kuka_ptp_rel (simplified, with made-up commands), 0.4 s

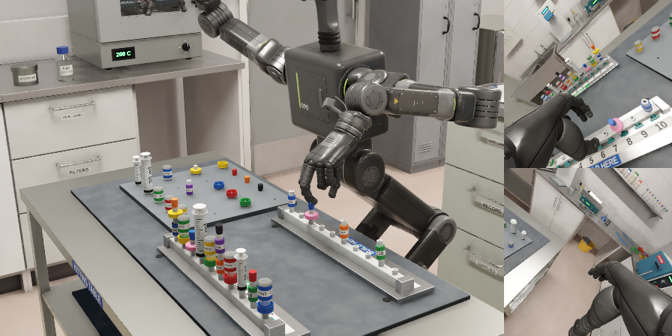R joints 148 65 -77 89 -84 115 -154, 368 -395 1273, 0 0 -100, 100 0 0, 96, tips 15 -12 123, 21 106 124, 4 106 125, -13 107 122, -28 104 102. L joints 69 98 -50 107 86 -63 14, 426 513 977, 2 3 -100, -100 -5 -2, 39, tips 15 -20 124, 24 -74 125, 6 -74 125, -10 -41 63, -22 -40 57. Torso joints 214. Base. Camera 1241 1654 1534, -46 -82 -33, -87 50 -2

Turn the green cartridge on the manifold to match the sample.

L: PTP_REL {A1 -0.37, A2 -1.95, A3 2.23, A4 -17.40, A5 3.71, A6 -2.55, A7 -11.49}
L: GRIP(39.5)
L: SET_ring({ring_x 0.0, ring_y 0.7, ring_z 0.9})
L: SET_little({little_x -0.4, little_y 0.0, little_z 1.1})
